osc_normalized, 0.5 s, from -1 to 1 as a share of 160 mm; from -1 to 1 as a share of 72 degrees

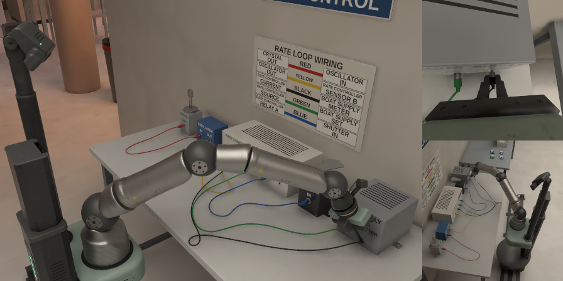R 621 -529 54, 43 -29 -86, -1 -95 31, 13. Base. Camera -281 -996 846, 53 71 -46, 80 -60 0

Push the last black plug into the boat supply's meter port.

[0.009, -0.003, 0.003, 0.000, 0.000, 0.000, 0.99, 0.000, 0.000, 0.000]
